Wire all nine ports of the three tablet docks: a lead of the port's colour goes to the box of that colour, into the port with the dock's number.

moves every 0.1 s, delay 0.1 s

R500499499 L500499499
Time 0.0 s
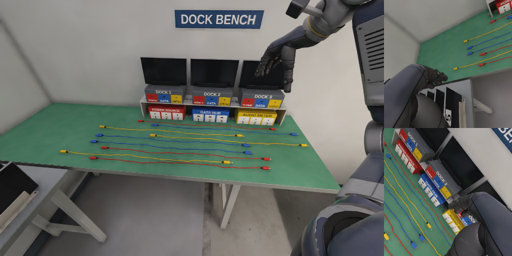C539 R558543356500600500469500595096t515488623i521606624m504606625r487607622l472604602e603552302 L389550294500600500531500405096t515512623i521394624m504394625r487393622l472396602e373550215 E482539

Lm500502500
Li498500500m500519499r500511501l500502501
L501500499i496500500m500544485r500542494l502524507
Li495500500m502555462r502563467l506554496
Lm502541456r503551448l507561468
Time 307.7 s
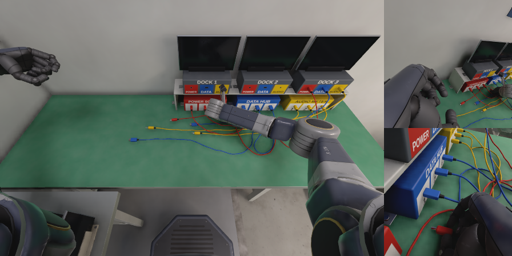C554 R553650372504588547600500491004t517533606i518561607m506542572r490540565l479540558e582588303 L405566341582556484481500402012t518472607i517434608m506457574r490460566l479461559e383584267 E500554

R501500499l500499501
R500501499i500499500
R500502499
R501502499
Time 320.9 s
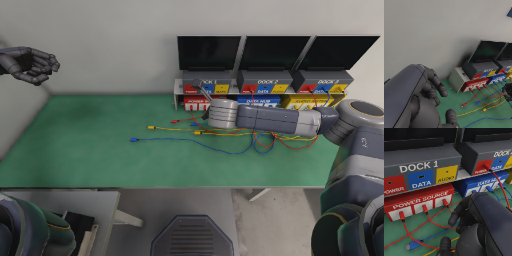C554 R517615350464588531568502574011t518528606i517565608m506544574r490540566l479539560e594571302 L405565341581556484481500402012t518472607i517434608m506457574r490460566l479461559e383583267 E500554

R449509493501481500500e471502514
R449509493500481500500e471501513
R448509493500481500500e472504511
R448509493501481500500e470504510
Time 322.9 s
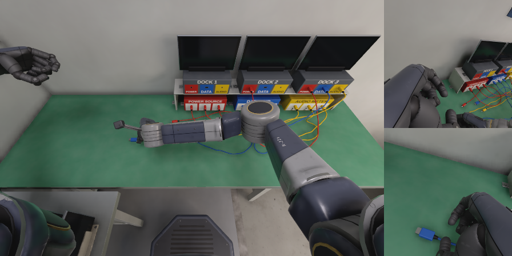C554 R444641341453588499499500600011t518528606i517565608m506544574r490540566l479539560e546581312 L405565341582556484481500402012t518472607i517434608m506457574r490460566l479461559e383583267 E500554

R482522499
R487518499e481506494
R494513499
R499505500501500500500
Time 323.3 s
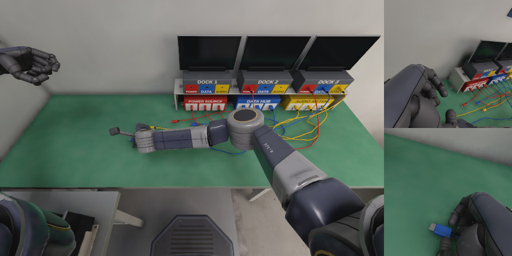C554 R437650341453588499499500600011t518528606i517565608m506544574r490540566l479539560e538585309 L405565341582556484481500402012t518472607i517434608m506457574r490460566l479461559e383583267 E500554

hold
R501500499
hold
Rt500504500i501496500
Rt500505500i501495500
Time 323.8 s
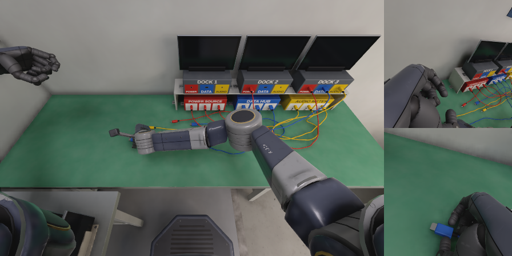C554 R436651341453588500499500600011t518529606i517565608m506544574r490540566l479539560e536585308 L405565341581556484481500402012t518472607i517434608m506457574r490460566l479461559e383583267 E500554

hold
Ri500495500
Rt500499499i500498499
Rt500503498i501495497m500500498r500501498l500500498
Rt500507496i501493495m500500497r500500497
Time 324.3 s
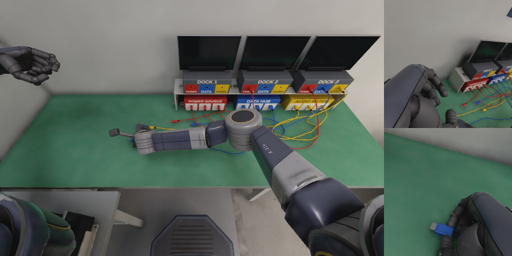C554 R436651341453588500499500600006t518532606i518561608m506544574r490540566l479539560e536585308 L405565341582556484481500402012t518472607i517434608m506457574r490460566l479461559e383583267 E500554

Rt500505498i500496498m500500497r500500497l501500497
Rt500502499i500498499m500500497r500500497
Rt500501499m500500497r500500497l501500498
Rm500500497r500500497l500500498
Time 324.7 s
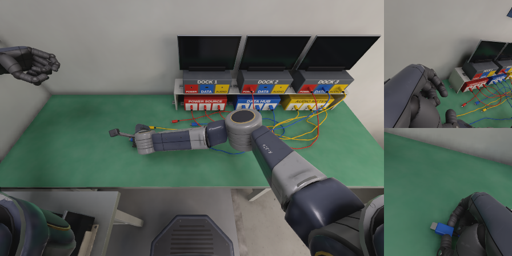C554 R436651341453588500499500600005t518533606i518561607m506544570r490540562l479540556e536585308 L405565341582556484481500402012t518472607i517434608m506457574r490460566l479461559e383583267 E500554

Rm500500497r500500497l500500498
hold
Rm500500497r500501498l500501498
hold
R501493499
R502483499m500501499r499501499l500501499
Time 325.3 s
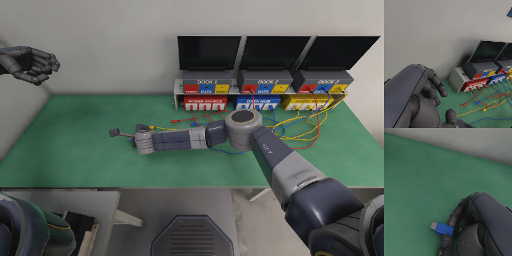C554 R437651341453588500499500600005t518532605i518561607m506544565r490541558l479541553e536585308 L405565341582556484481500402012t518472607i517434608m506457574r490460566l479461559e383583267 E500554

R510473500500502500500t500503500i501495499
R522468501500505500500e520485509
R534468503500507500500t500503499i501495498m500500499r500501499l500500499e528486509
R543470504500509500500t500505498i501494497e534487508
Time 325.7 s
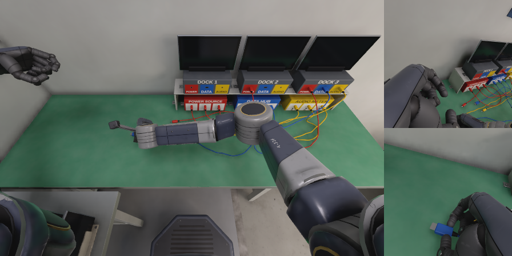C554 R443640342453588502504500600005t518532606i518560608m506545564r490541558l478541552e542581311 L405566341582556484481500402012t518472607i517434608m506457574r490460566l479461559e383584267 E500554

R548472505500510500500t500506497r500501499e536490505
R548474505500511500500t500507497i501493496r500501499e536490503
R548474505500511500500t500508496i501492495e535489501
R549475505500511499500i502491495e534489499
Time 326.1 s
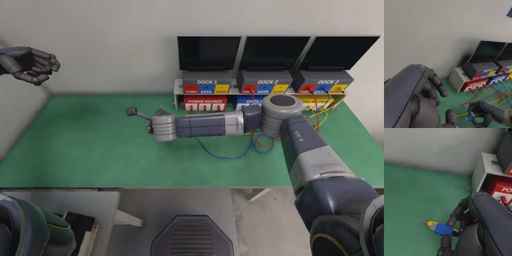C554 R463628344454588510520500598005t518532606i518560608m506545563r490542556l478541551e557576313 L405565341582556484481500402012t518472607i517434608m506457574r490460566l479461559e383583267 E500554

R550477505500512499500e534492496
R551481505500513500500e534492494
R553485506500514500500e534493492
R553489506500514500500e533497489
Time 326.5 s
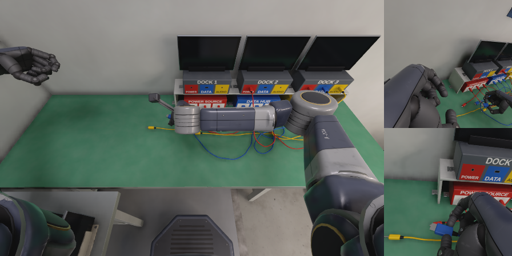C554 R482619347456588517535499594005t518533606i519560608m506545563r490543556l478541551e573572312 L405566341582556484481500402012t518472607i517434608m506457574r490460566l479461559e383583267 E500554

R553492506500515500500e532496488
R554494505500515499500e531498486
R554494505500515499500t501505498i501493497m500500499r500501499l500501499e531499484
R553494506500515500500t501506497i501492496e530496483
